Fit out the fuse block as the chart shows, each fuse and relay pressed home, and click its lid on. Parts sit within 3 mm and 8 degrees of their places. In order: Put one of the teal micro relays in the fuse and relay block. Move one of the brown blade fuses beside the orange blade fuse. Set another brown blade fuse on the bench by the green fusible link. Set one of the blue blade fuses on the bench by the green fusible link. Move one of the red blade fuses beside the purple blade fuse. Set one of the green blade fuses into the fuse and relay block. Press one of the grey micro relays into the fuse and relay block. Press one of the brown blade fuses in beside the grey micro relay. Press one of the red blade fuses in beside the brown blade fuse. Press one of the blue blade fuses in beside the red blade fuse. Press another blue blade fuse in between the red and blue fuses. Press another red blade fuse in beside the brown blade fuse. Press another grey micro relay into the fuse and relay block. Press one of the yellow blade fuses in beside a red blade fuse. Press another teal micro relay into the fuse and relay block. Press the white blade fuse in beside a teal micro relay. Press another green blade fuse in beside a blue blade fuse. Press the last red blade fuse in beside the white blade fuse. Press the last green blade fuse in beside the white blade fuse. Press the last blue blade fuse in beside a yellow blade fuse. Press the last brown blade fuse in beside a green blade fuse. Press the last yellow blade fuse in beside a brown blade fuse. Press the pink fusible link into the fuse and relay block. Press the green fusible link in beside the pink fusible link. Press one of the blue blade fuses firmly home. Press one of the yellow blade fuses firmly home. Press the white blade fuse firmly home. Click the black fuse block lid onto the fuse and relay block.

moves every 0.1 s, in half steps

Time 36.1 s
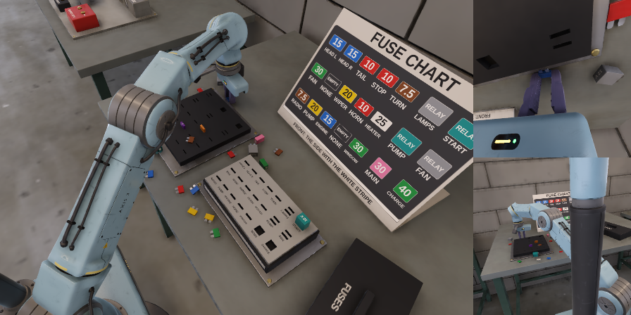C551 R500650425502600501452500588018e461600352

R506460487500508500500
R527454454499528494500
R547460422497548490500
R560468398499558488500
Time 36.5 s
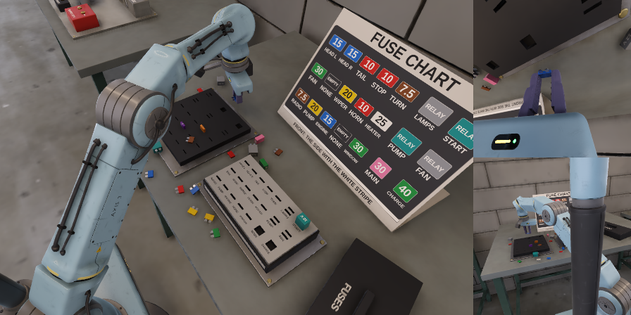C551 R505641415506600499471502596018e460592345

R562482396499558488500
R563490391497558488500
R563496389497558488500
R565502387496558486500
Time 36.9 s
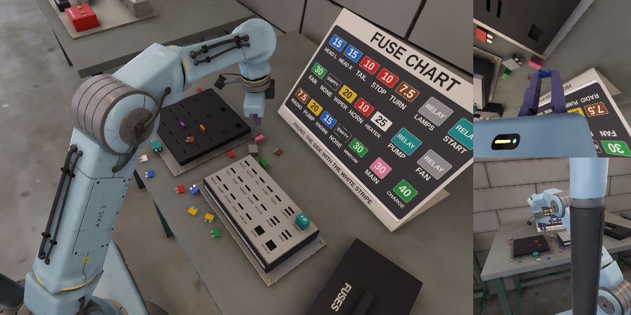C551 R519639391514599494516504599018e459581333

R565506387496558486500
R563514389499556488500
R559520394499554488500
R549528411499542490500
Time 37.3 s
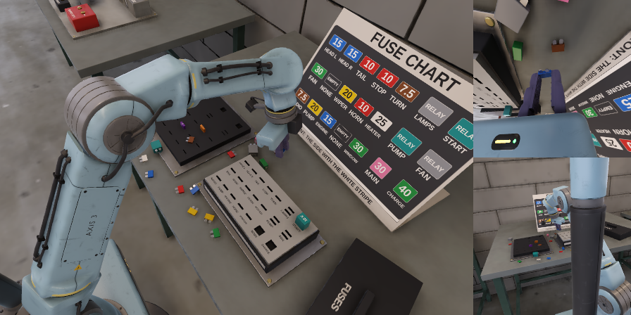C551 R535642364519597485559501580018e460577326

R535536437497528494500
R518532466498514498500
R505522491500504500500
R500510500
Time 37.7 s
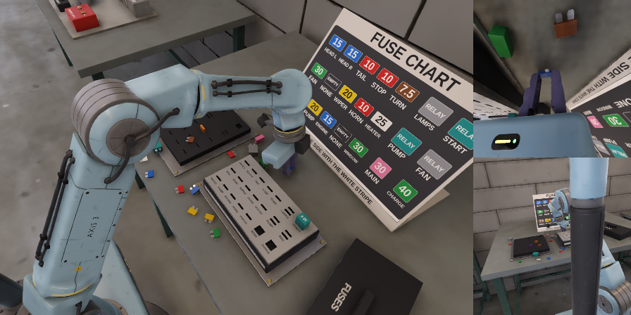C551 R538648358519597482567500574018e461578325

hold
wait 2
R500504500
R500508500
R500508500
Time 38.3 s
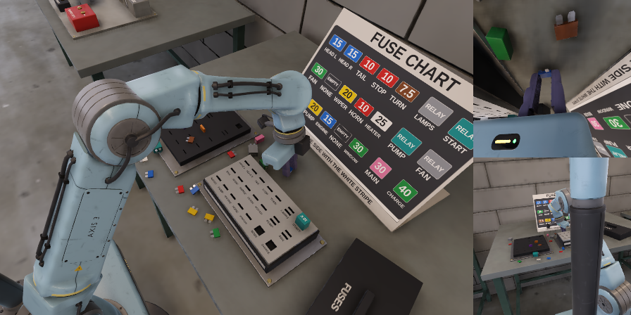C551 R538649358519597482567500575018e462578325

R500508500
R498506500
R498506500
R500506500
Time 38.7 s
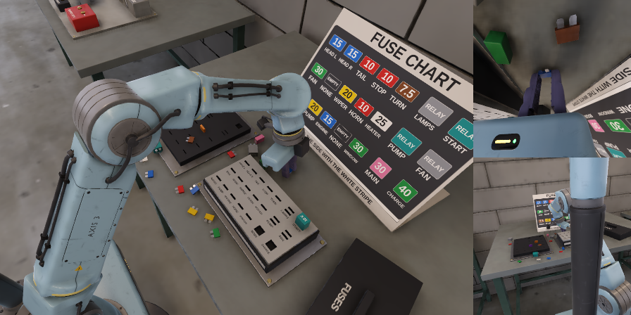C551 R538650358519597482567500575018e462578325

R500500500
hold
hold
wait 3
R500500502500500500510
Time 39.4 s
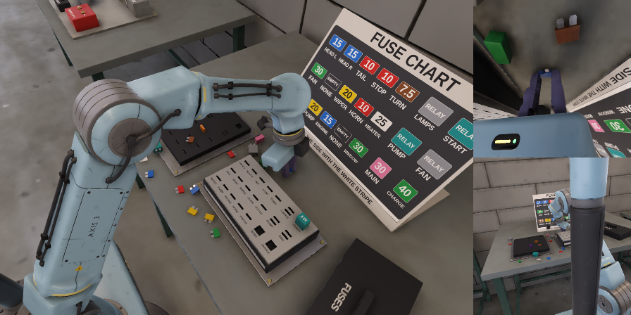C551 R538650358519597482567500575018e462578325

R502500502500500500507
hold
R500500500
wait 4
R500496500
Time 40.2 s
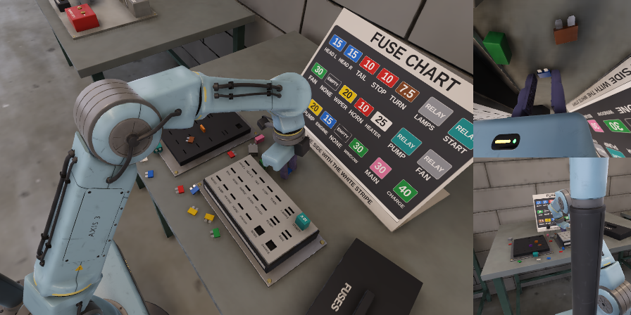C551 R538650358519597482567501575025e462578326

R500490500
R500482500
R500476502
R492472513502502500500
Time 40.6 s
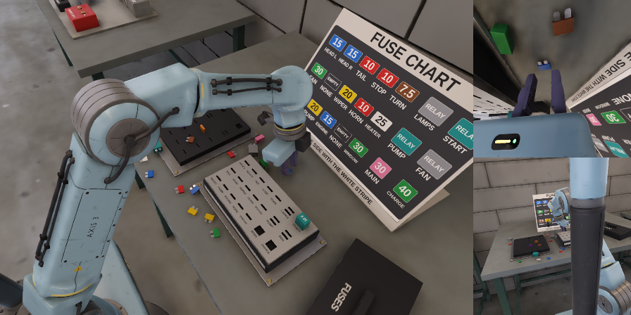C551 R538646359519597482567500574025e461578325

R480474531502504502500
R457478560504508503500
R438482584507512507500
R427486596509512507500
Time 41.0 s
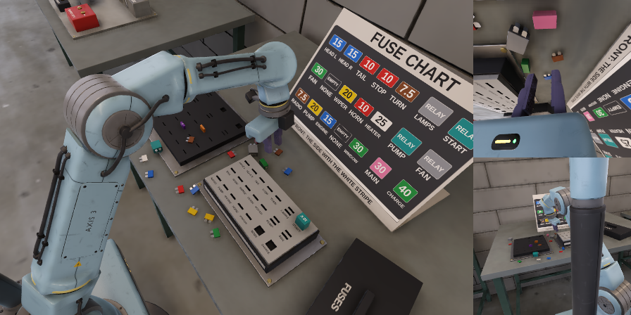C551 R527641373515598485572500570025e458578329

R428492600509512507500
R426494602507510507500
R426496600507510507500
R424496602509512507500
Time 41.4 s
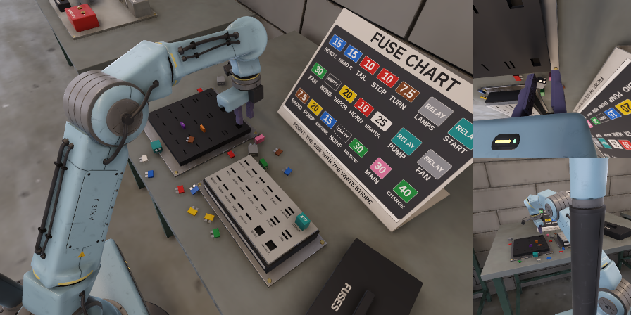C551 R513640393509599489577500564025e454583338

R426498600509512505500
R424502602509510507500
R424502602509510507500
R428504600507510507500
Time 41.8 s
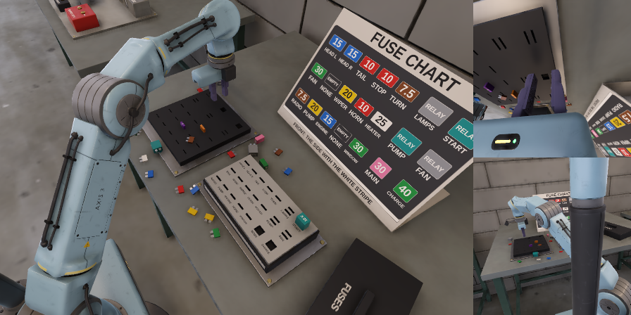C551 R494640418503600496583500556025e450591349

R427508598507510505500
R440512582507508505500
R456514564506506503500
R476516537504504501500
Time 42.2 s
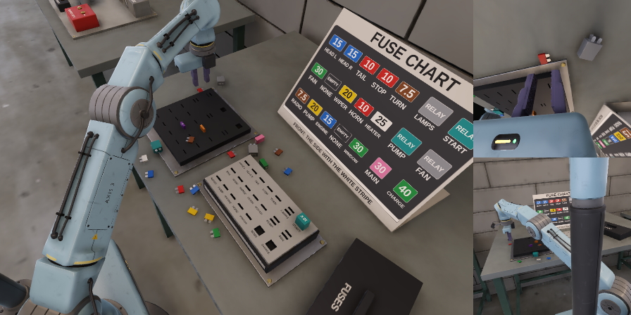C551 R482643434500600499586500552025e449605360

R492516513
R500508502
hold
hold
hold
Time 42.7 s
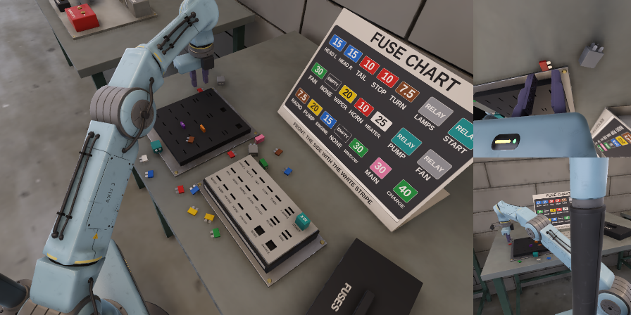C551 R481644435500600500586500551025e449606361

hold
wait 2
R500512500498500500500
R500524502498502502500
R500528502
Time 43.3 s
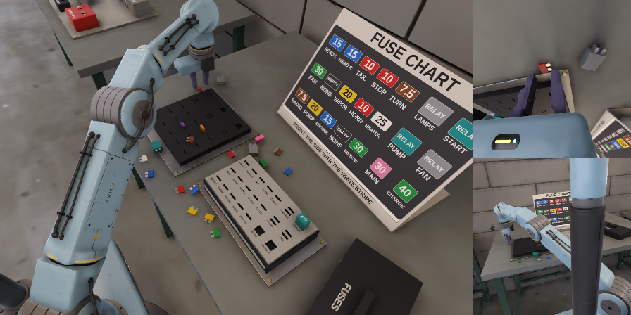C551 R481646435500600499586501551025e449607362

R502522500
R500514500
R500510500500500500496
R498502498
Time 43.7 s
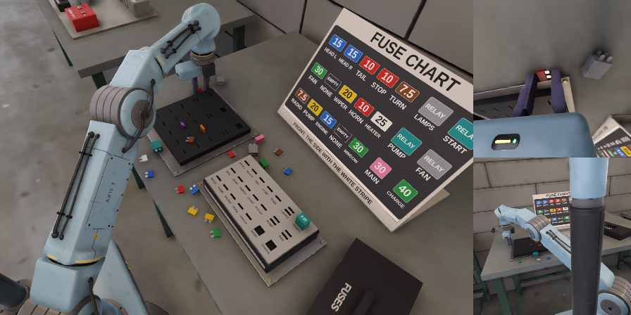C551 R481650435499600499586501550022e448606362

R496500499
hold
hold
R500500500500500500495
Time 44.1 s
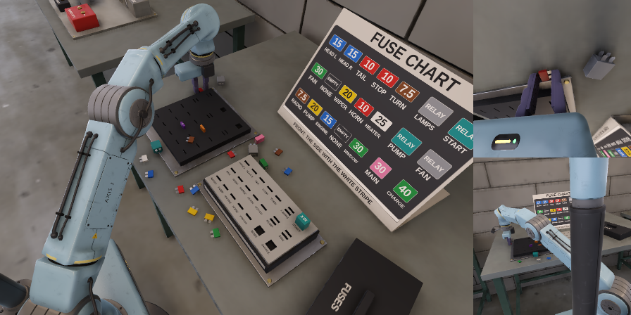C551 R481650435499600499586501550021e448605361

hold
hold
hold
R502500500500500500508
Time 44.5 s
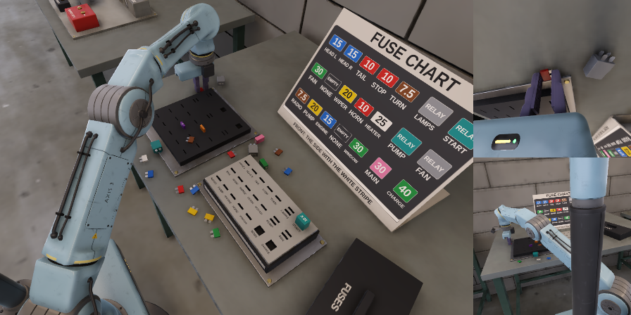C551 R481650435499600499586501551016e448605361

R502500502
hold
R500498500
R500490500
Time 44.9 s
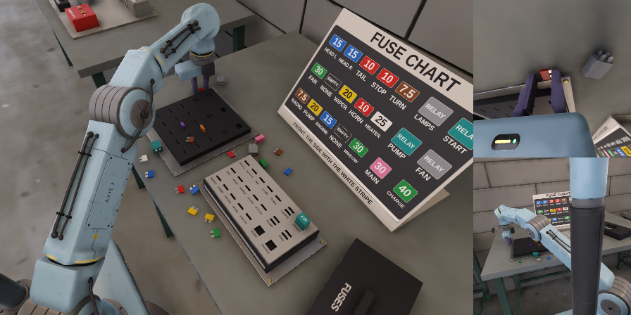C551 R481650435499600499586501550024e448606362

R500482500
R502476500
R502472500
R500478500
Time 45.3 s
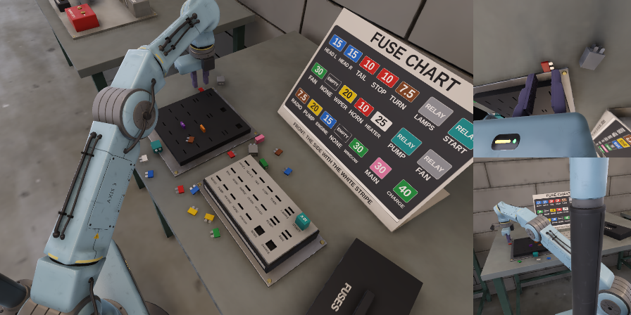C551 R481644435499600499586501551024e449607362

R500486500
hold
hold
hold
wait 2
